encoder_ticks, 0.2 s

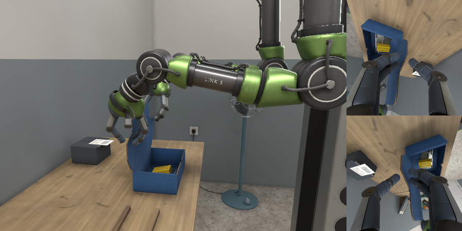R joints -2 -13 114 7 -55 -154, 478 -139 183, 14 40 -90, -96 28 -3, 18, tips 0 -18 146, 12 17 146, -12 17 146. L joints -3 -13 114 7 -55 -154, 478 136 183, 14 -41 -90, 96 28 2, 18, tips 0 18 146, 12 -17 147, -12 -17 147. Torso joints 834. Base. Camera 248 768 396, 16 -96 -22, -99 -16 0
2024,1903,3349,2132,1427,291,18,0,-18,146,12,17,146,-12,17,146,2018,1904,3347,2128,1428,298,18,0,18,146,12,-17,147,-12,-17,147,834,0,0,2048

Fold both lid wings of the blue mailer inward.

2002,1903,3320,2053,1430,417,18,0,-18,146,12,17,146,-12,17,146,1996,1902,3319,2050,1433,426,18,0,18,146,12,-17,147,-12,-17,147,834,0,0,2048
